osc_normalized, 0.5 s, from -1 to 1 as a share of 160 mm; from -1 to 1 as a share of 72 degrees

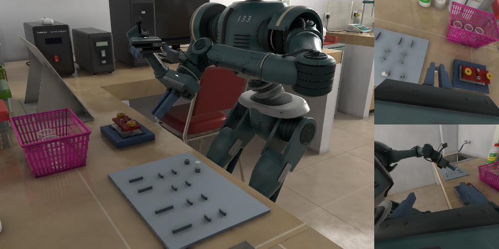R 338 -153 215, 12 97 -20, 99 -12 3, 110. L 496 166 121, 72 -1 -69, -1 -100 0, 11. Base. Camera 890 946 421, -49 -79 -36, -85 53 -1

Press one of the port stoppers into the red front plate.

[0.000, 0.000, 0.000, 0.000, 0.000, 0.000, -1.00, 0.167, -0.700, -0.002, 0.000, 0.000, 0.000, 0.99, 0.000, 0.000, 0.000]
